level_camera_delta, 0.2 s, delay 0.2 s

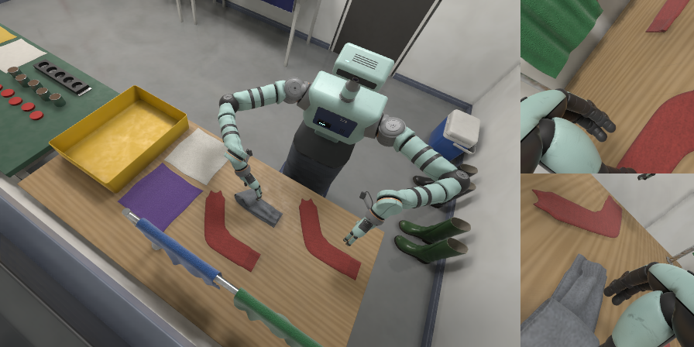R 58 938 482, 1 100 -1, 69 -2 -73, 72, tips 13 -3 105, 18 82 106, 3 81 105. L 437 880 278, 0 100 0, 67 0 74, 40, tips 13 -13 104, 18 -66 106, 3 -66 106. Base. Camera 1832, 8 85 52, 100 -10 0

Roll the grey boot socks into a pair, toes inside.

R488515508485505487509t500495499i500506499m500506500 L500500500t500501500i500501500m500500500 B500500500
